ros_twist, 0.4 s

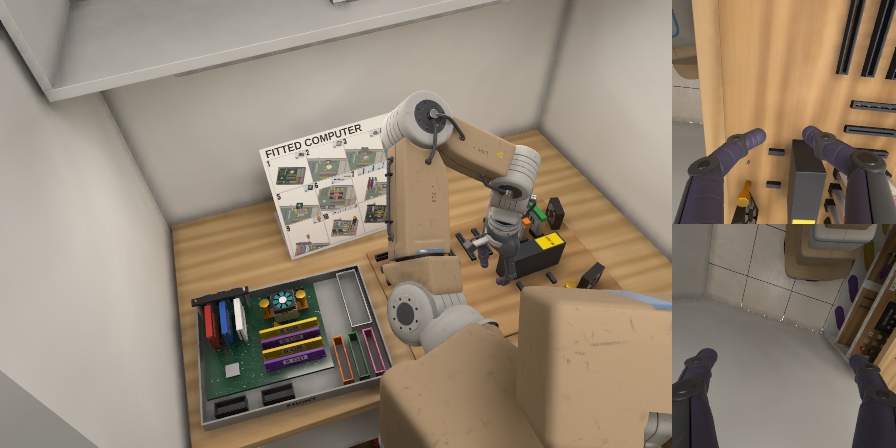R 405 -243 380, 0 0 -100, 0 100 0, 126, tips 0 -74 146, 0 74 147. L 324 399 117, -1 0 -100, 12 99 0, 35, tips 0 26 146, 0 -25 146. Base. Camera -252 -18 1006, 31 61 -73, 84 -53 -9

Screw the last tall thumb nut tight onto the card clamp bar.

right_twist: {linear: {x: -0.002, y: 0.001, z: 0.001}, angular: {x: 0.00, y: 0.00, z: 0.00}}
right_gripper: {position: 0.126}
right_thumb: {thumb_x: 0.000, thumb_y: 0.000, thumb_z: 0.000}
right_index: {index_x: 0.000, index_y: 0.000, index_z: 0.000}
left_twist: {linear: {x: 0.014, y: -0.011, z: -0.002}, angular: {x: -0.01, y: 0.01, z: -0.05}}
left_gripper: {position: 0.035}
left_thumb: {thumb_x: 0.000, thumb_y: 0.000, thumb_z: 0.000}
left_index: {index_x: 0.000, index_y: 0.000, index_z: 0.000}
cmd_vel: {linear: {x: 0.000, y: 0.000}, angular: {z: 0.000}}
